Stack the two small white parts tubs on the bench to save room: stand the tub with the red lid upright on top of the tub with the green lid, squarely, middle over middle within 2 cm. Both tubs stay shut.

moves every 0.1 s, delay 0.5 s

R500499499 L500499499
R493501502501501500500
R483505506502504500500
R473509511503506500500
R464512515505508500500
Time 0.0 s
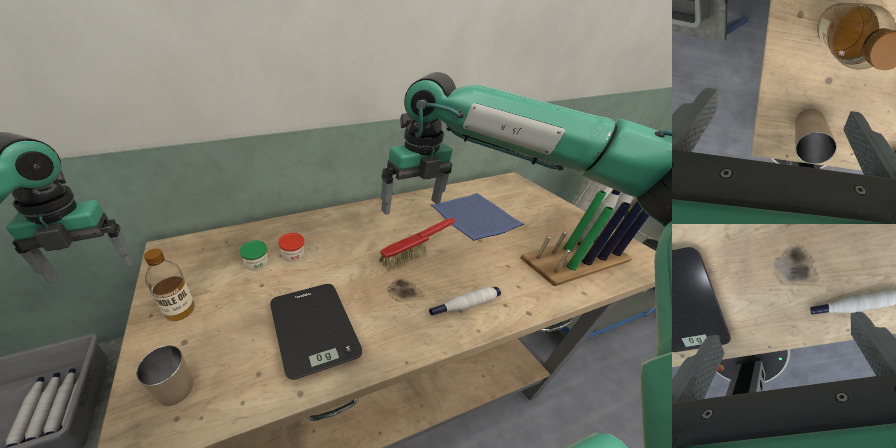C536 R540586384499600500595501533110e617544331 L389598349500600500595500532110e355555263

R457514517506509500500
R455516517506509500500
R454516517506510500500
R454517517506510500500
R455518517506510500500e453504516
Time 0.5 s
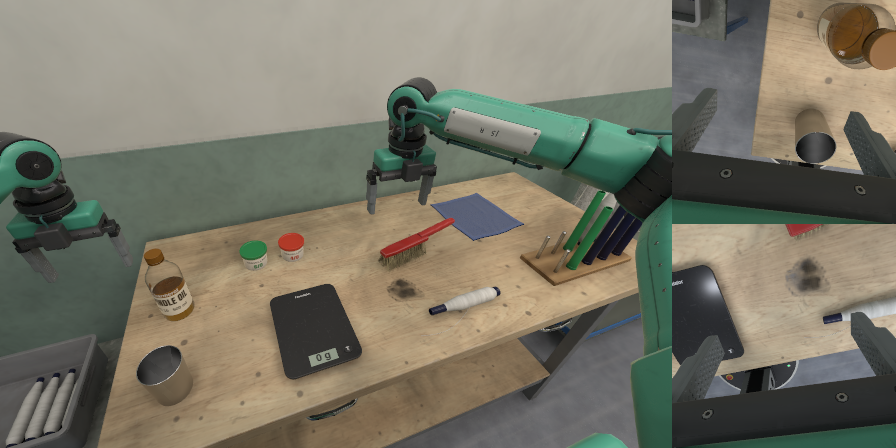C536 R531589388499600503597500526110e611544335 L389598349500600500595500532110e355555263

R455519517507510500500e453504513
R456520517507510500500e452508511
R456521517506510500500e448509509
R458523518506510500500
R460525518507510501500
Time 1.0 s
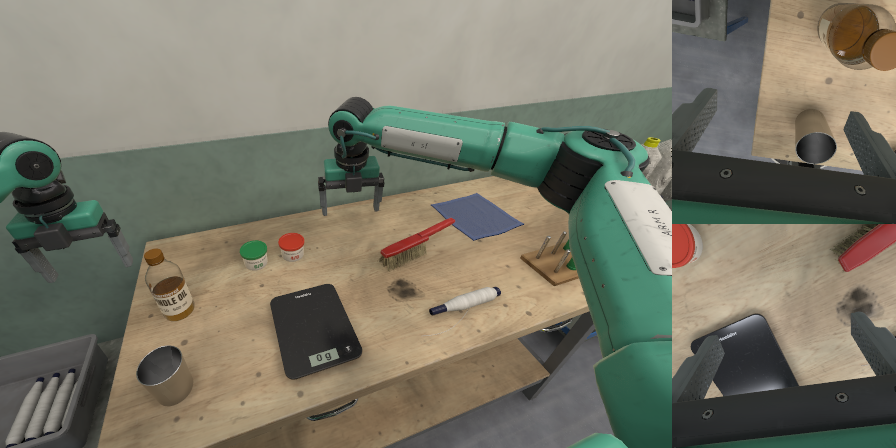C536 R504600399502599514600497505110e585546347 L389598349500600500595500532110e355555263

R463528518507510501500
R467533518506510500500
R474533517506509500500
R485529514505507500500
R494523510504505500500
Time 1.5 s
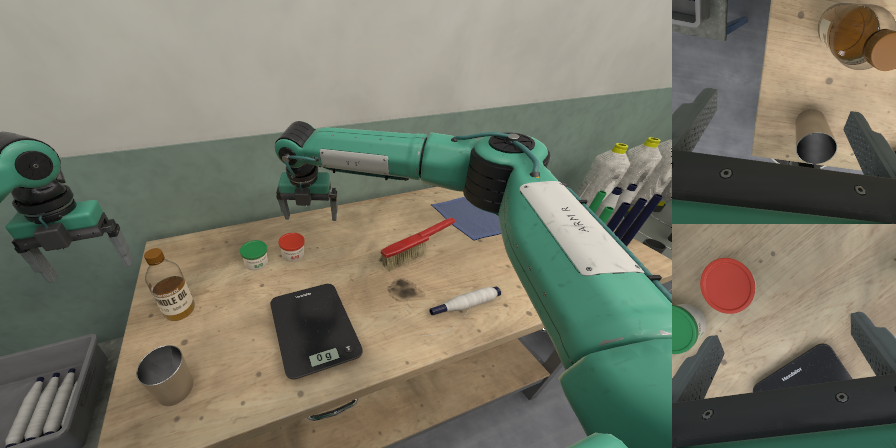C536 R480612409506597524599498486110e559551351 L389598349500600500595500532110e355555263

R500516506503504501500
R502509503502502501500
hold
hold
hold
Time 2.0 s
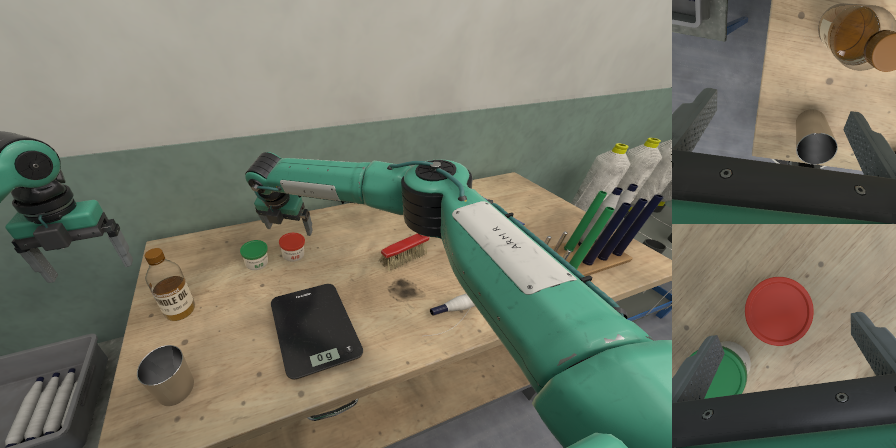C536 R467629418511594531596499471110e539561349 L389598349500600500595500532110e355555262

hold
hold
R503498498
hold
hold
hold
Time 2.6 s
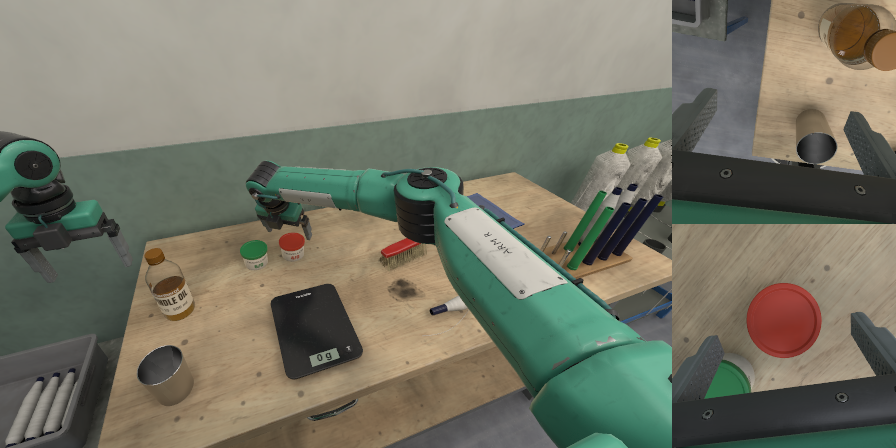C536 R467632419511594533595500469110e538563349 L389598349500600500595500532110e355555263

R502507500500500500489
R502516501
R503524503
R504527506
R504526506
